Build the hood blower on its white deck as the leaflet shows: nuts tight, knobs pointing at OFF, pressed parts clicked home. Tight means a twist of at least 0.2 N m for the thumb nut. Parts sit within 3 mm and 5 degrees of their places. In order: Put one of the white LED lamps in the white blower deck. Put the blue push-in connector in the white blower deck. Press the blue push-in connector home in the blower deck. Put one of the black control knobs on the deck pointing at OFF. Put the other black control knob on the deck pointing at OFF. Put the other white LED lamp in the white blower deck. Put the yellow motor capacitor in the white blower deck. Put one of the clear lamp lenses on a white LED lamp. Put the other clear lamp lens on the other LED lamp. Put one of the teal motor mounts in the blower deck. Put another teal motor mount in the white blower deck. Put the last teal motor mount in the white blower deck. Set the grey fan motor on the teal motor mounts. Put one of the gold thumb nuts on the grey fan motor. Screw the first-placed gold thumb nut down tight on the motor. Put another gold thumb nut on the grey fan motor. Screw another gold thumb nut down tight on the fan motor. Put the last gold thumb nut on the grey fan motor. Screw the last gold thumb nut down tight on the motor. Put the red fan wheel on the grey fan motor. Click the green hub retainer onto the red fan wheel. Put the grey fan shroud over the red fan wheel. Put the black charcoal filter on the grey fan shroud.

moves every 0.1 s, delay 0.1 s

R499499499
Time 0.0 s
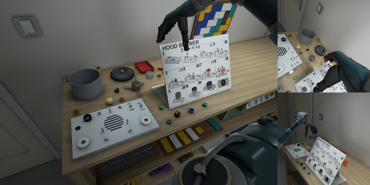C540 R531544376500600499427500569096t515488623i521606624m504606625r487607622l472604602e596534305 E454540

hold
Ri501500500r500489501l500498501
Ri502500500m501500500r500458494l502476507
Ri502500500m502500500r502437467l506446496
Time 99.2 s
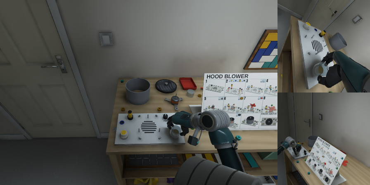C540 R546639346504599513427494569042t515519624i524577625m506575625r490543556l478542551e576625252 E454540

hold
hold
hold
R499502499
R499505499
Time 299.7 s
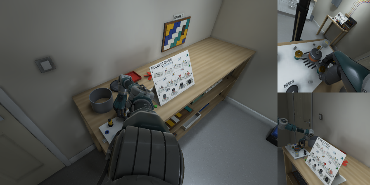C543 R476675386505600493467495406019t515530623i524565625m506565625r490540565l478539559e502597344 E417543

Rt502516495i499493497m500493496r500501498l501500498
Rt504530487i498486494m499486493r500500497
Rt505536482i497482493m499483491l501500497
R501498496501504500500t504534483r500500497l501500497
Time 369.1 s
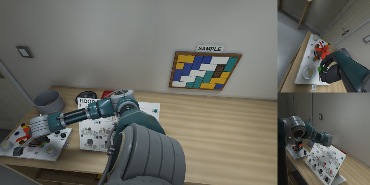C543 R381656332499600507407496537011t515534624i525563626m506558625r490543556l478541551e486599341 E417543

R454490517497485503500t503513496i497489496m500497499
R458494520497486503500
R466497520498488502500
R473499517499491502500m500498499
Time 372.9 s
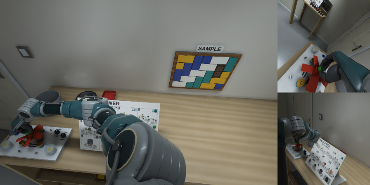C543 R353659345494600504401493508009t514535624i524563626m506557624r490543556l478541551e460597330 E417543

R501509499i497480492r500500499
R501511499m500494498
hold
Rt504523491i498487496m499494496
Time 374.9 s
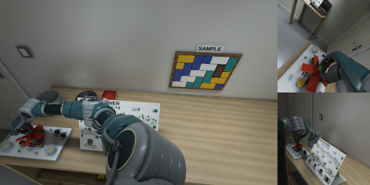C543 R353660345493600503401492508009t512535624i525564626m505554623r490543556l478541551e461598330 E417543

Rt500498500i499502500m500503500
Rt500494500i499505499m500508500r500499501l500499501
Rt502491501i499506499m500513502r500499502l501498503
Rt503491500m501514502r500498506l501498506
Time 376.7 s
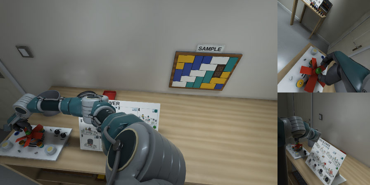C543 R353654344496600501400496509028t515525625i524568625m506568625r490540566l479539559e461595331 E417543

Ri500491500
Rt501509498i499496499m500496499r500500499
Rt500502500i500499500m500498500r500499500
Rt500501499i500499500m500499500r500499500
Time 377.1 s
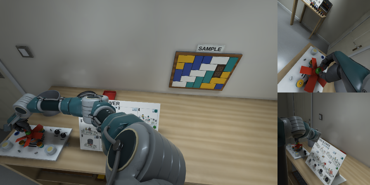C543 R353654344496600501400496509011t515534625i524561625m506560625r490540566l479539559e461595331 E417543

Rt501510497i500494499m500494498r500500498l500500499
Rt500501500i500499500m500498500r500501500l500500501
Rt500499500i499500500l500500501
Rt501507498i499496499m500496499r500500499l500500499
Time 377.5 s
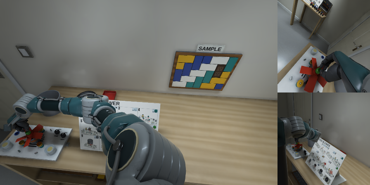C543 R353654344496600501400496509000t516541623i523557625m506556624r490540565l479539559e461595331 E417543

Rt500499501i500499500m500499500r500500501l501500500
Rt500502500m500498500r500499500
Rt501510496i500495498m499494497r500500498l500500498
R501502498t500499500i500501500m500500501r500501500l500499500
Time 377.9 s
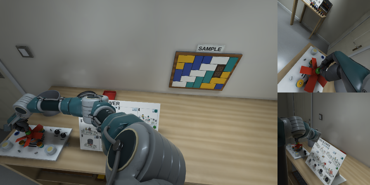C543 R353654344496600501400496509000t516541623i523557625m506555625r490540566l479539560e461595331 E417543

R501504498t499494502i501500501m500503501r500500501l500500501
R501503498
Ri500500501
R502499499
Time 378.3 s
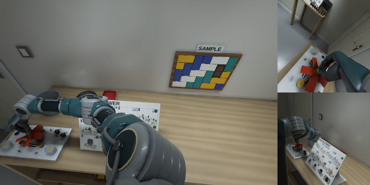C543 R353655344496600501400496509002t515539624i524556625m506556625r490540566l479539560e460596331 E417543

R502499499
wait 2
R501501498
R501504498
R501505498
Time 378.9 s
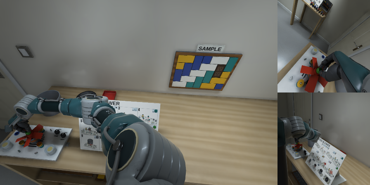C543 R353655344496600501400496509004t515537624i523556626m506556625r490540566l479539560e460596330 E417543

R502506499
R502508499
R502509498m501500501
R502510498
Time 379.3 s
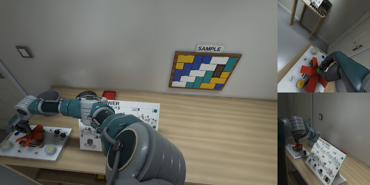C543 R352656344495600501401495509004t515537624i523556626m506556625r490540566l479539560e459596330 E417543

Ri501500500
hold
Rt500501500
R503508498
R502504498i500501500
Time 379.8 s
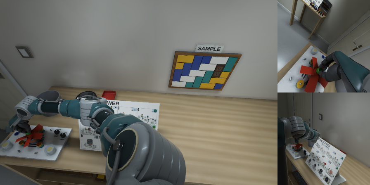C543 R352657345494600501401494509004t515536625i524556625m507556625r490540566l479539560e458597330 E417543

R502500499500500500500t500502500
R501500499
Rt500502499i499500500
R502500498m499500500
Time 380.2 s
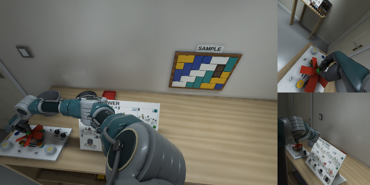C543 R352656344495600501401495509005t515536625i524557625m507556626r490540566l479539560e459596330 E417543

Rt500503499
hold
R501499499
R501493499
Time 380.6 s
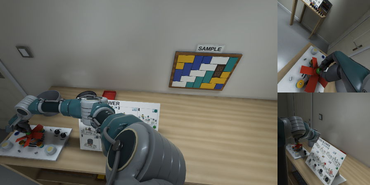C543 R353656344495600501401495509005t515537624i523557625m506557626r490540566l479539560e460596330 E417543

R501487498t500503499
R501484498t500501500
R502487498t500499500
R502492499
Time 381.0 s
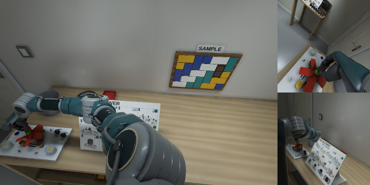C543 R353652344495600501401495509002t515539624i523556625m506557626r490540566l479539560e461595331 E417543

hold
hold
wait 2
Rt500494502i501507502m500503500r500500501
Rt499480504i501523504m501515503r500499513l501499504
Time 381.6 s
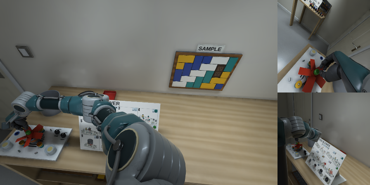C543 R353651344495600501401495509003t515538624i523556625m506557626r490540566l479539560e461595332 E417543

Rt500465502i500533502m500533503r498511539l501500525
Rt500459497i498533498m498537501r497545553l497523545
Rt501469495i497528495m497532497r496561540l492558539
Rm498518497r499549516l493559518
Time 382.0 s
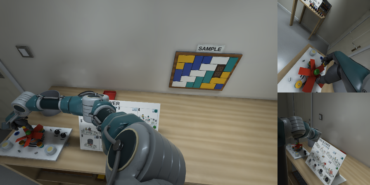C543 R353651344495600501401495509067t515506627i524589628m506586629r488551607l479540587e461595332 E417543

Rm499510497l495541496
Rr501513498l500513495
Rl500507496
hold
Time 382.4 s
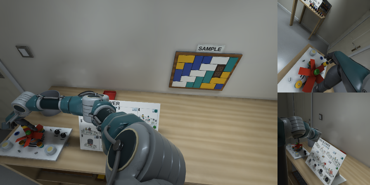C543 R353651344495600501401495509096t515488623i521606624m504605625r487601623l472599605e461595332 E417543

B501501498
B505504494
B510508488
B515512482
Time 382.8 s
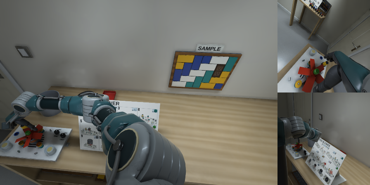C543 R352651344495600501401495509096t515488623i521606624m504606625r487607622l472602603e461595331 E417543

B519516476
B524520470
B528523464
B533526459
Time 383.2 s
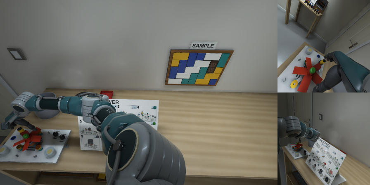C543 R352651344495600501401495509096t515488623i521606624m504606625r487607622l472603603e460595331 E417543

B537529454
B540532450
B543534446
B547536442
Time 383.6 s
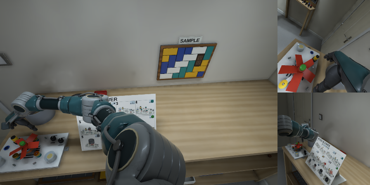C543 R352651344495600501401495509096t515488623i521606624m504606625r487607622l472603603e460595331 E417543

B550538438
B552540436
B554541434
B555542432
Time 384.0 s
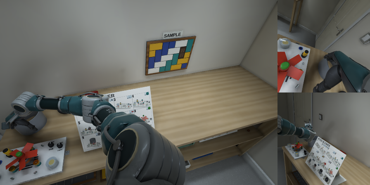C543 R352651344495600501401495509096t515488623i521606624m504606625r487607622l472603603e460595332 E417543

B556542430
B557543430
B558543430
B557543430
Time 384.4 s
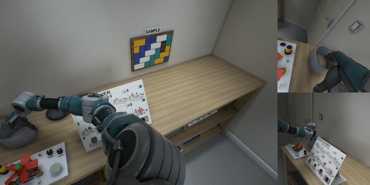C543 R352651344495600501401495509096t515488623i521606624m504606625r487607622l472603603e461595332 E417543

R501499498 B556542431
B554541433
B553540435
B551539437
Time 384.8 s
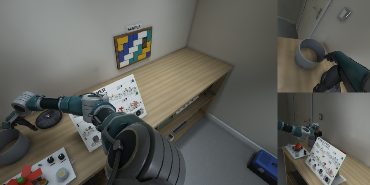C543 R353651344495600501401495509096t515488623i521606624m504606625r487607622l472603603e461595332 E417543

B548537440
B545535444
B542533448
B539531452
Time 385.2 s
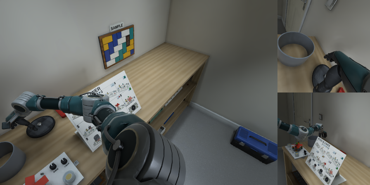C543 R353651344495600501401495509096t515488623i521606624m504606625r487607622l472603603e461595332 E417543

B535528456
B530524461
B526521467
B521517473
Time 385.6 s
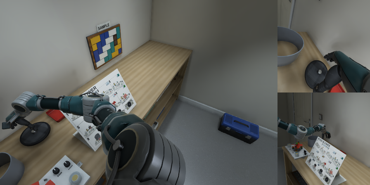C543 R353651345495600501401495509096t515488623i521606624m504606625r487607622l472603603e462595332 E417543

B517514478
B512510484
B507507491
hold
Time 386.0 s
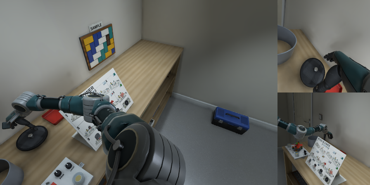C543 R353651344495600501401495509096t515488623i521606624m504606625r487607622l472603603e462595332 E417543

hold
hold
hold
hold
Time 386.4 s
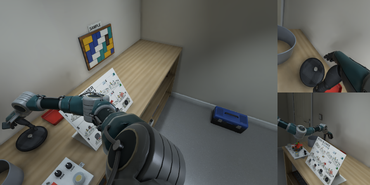C543 R353651344495600501401495509096t515488623i521606624m504606625r487607622l472603603e461595332 E417543

hold
hold
hold
hold
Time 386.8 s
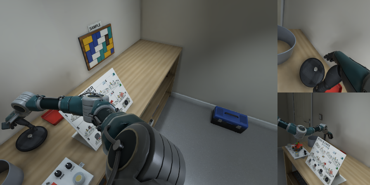C543 R353651344495600501401495509096t515488623i521606624m504606625r487607622l472603603e461595332 E417543

hold
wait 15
R504499483500495503500t500511501i500496501m500494500r500495500l500496502
R507498468500490505500t500516501i500490501m500488500r500489500l500491504
R509499462501486506500t500516501i500486501m500487500r500489500l500490505
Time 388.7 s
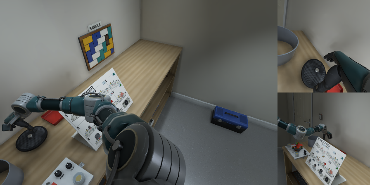C543 R354651340492600500400492504093t516494624i521603625m504603625r487604622l472600605e463595332 E417543

R508498462500485507500t499514500i500488500m500487500r500489500l500489503
R508500463499485508500t499514501i500489500m500487501r500489500l500488501
R508500465499484508500t500513500i500489500m500488500r500489500l500488500
R508500465498484507500t500512500i500488500m500488500r500489500l500488500
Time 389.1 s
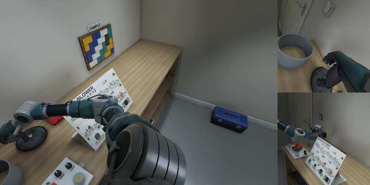C543 R356651324482598497403482482058t515513625i521586626m504585625r488589622l473583609e469599334 E417543

R507499465497485507500t500510500i500489500m500488500r500488500l500489500
R507499464497485507500t500508500i500488500m500488500r500488500l500494500
R507499464497485507500t500501500i500498500m500499500r500491500l500499500
R507499466497486506500t501511498i500493499m500497499r500492500l500498500
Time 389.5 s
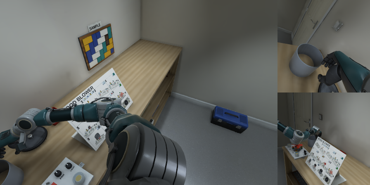C543 R358650310473596489412471462031t515525625i521572626m504571625r488574622l472572609e473602334 E417543

R507499470497488505500t500501500i500496500m500497500r500497500
R505500477498492503500t501508498i500493499m500496499r500497500
R504500483499495502500t500497500i500499500m500499500
R503499489499497501500m500499500
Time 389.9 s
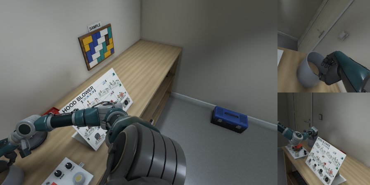C543 R360650299469593481421464451022t515530623i521566625m504568625r488569622l472570609e474606332 E417543

Rt499496501
hold
hold
R503514498
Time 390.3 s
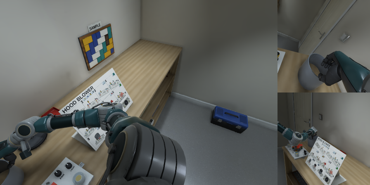C543 R361650297469593480422463450026t515527624i521568625m504568625r488568622l472570609e474606331 E417543

R505528496
R505532496
R503526498e498509491
R501520499
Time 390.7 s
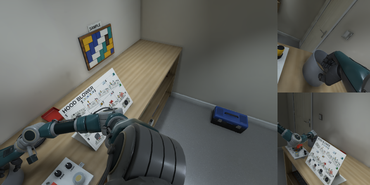C543 R362661296469593480422463450026t515527624i521568625m504568625r488568622l472570609e475610328 E417543

R501514499
R501507499
hold
hold
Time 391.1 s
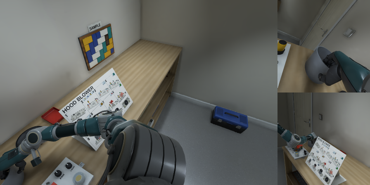C543 R362666296469593480422463450026t515527624i521568625m504568625r488568622l472570609e474612326 E417543

Rt500502500i500498500m500498500r500497500l500497500
Rt500504500i500496500m500496500r500494500l500495500
Rt500504500m500496500l500495500
Rt500504500i500496500m500496500r500494500l500495500
Rt500503500i500496500m500496500r500494500l500495500
Rt500503500i500496500m500496500r500494500l500501500
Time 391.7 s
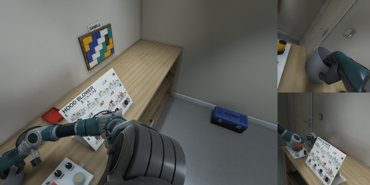C543 R362666296469593480422463450017t515531624i521563625m504563625r488562622l472565609e474612326 E417543

Rt500504500i500496500m500496500r500494500
Rt500504500i500496500m500495500r500494500
Rt500504500i500495500m500495500r500495500
Rt500504500i500495500m500495500
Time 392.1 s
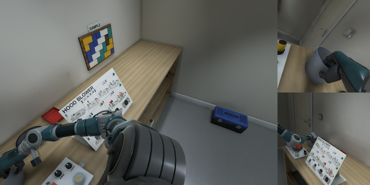C543 R362666296469593480422463450008t515535624i521558625m504558625r487554622l472565609e474612326 E417543

Rt500504500i500495500m500495500r500499499
Rt500501500i500499500m501500500r500498499
Rt501509497i499495498m500499499r500497499l500499500
Rt502518493i499490496m500498498r501497499
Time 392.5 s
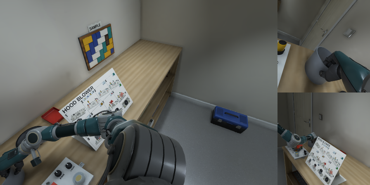C543 R362666296469593480422463450003t515537625i521556626m504553625r487553622l472566609e474612326 E417543

Rt503524489i499487494m500495497r501495498
Rt502522490l501499500
Ri499486494m501495498l501499500
hold
Rl500499500
Rr501495498
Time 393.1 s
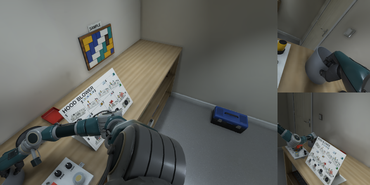C543 R362666296470593480422464450000t516539623i522555625m505551624r487552622l473564609e474612326 E417543

hold
R501498498
hold
hold
R501498499
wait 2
E507502
E530507
E562515
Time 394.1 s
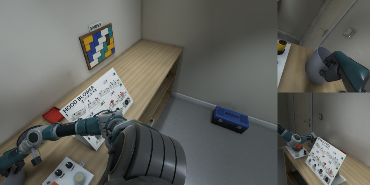C543 R363666298469593481421464451000t516539623i522555625m505551624r488552622l472563609e475612326 E418543

E597523
E623529
E635532
E632531
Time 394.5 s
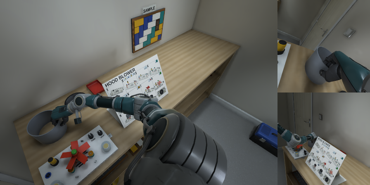C549 R401664348464593494408464486000t516539623i522555625m505551624r488552622l472563609e515610330 E441549

E615527
E584520
hold
hold
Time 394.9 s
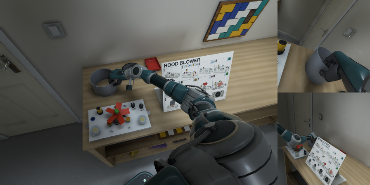C555 R465662383465593511411464529000t516539623i522555625m505551624r488552622l472563609e558608315 E468555

Rt500521491l500499500
hold
hold
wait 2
R502481498500499500500
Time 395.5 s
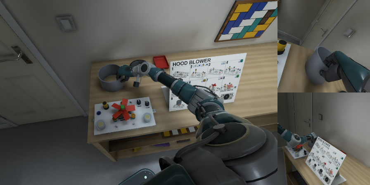C556 R471662384466593513413464533000t516539624i522554625m505551624r488552622l472562609e562608312 E470555

R507464499500498500500
R516453501501497500500l501498500
R524452500501496500500
R528452495501495501500
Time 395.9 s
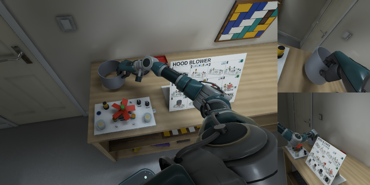C556 R475651385466593512412464531000t516539624i522554625m505551624r488552622l472562609e568603314 E470555

R528457485500495501500e533476497
R524468469500495500500
R520479456500494500500
R515489447500494500500
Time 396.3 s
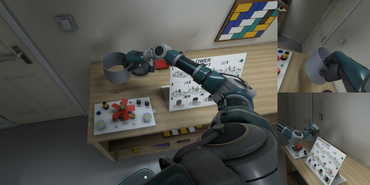C556 R486633379465593510410464524000t516539624i522555625m505551624r488551622l473561609e582593312 E470555

R511494445500494501500
R508499444500494501500
R507500445500494501500
R507500446500495500500e523467487
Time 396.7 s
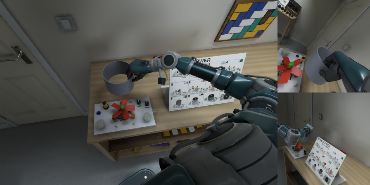C556 R492630357464593507409463517000t516539624i522555625m505551624r488551622l473561609e597583304 E470555

R507500448500495500500e519462491
R505500455500496500500
R503500463499497501500
R502500472499498501500
